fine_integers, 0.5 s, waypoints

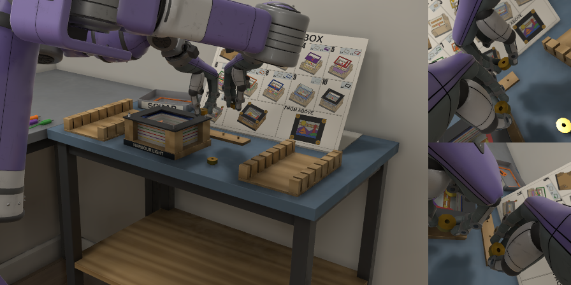R 608 -68 121, 0 0 -100, 53 85 0, 17, tips 15 30 124, 24 61 125, 6 62 125, -10 40 59. L 538 -24 114, 1 -1 -100, -99 11 -1, 17, tips 15 -29 124, 23 -60 126, 7 -61 126, -10 -41 58. Base. Camera -526 -816 503, 77 55 -34, 59 -81 2
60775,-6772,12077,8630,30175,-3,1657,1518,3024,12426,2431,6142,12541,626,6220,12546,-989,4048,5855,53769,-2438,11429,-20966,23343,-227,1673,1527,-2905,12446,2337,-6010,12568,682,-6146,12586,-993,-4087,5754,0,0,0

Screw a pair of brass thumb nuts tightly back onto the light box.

58647,386,10787,1438,31402,-8,161,1590,4157,12121,2300,5495,12346,613,5642,12337,-991,4208,5572,49445,10311,12851,-23989,20276,-38,174,1599,-4036,12148,2246,-5481,12414,574,-5557,12319,-995,-4268,5574,0,0,1
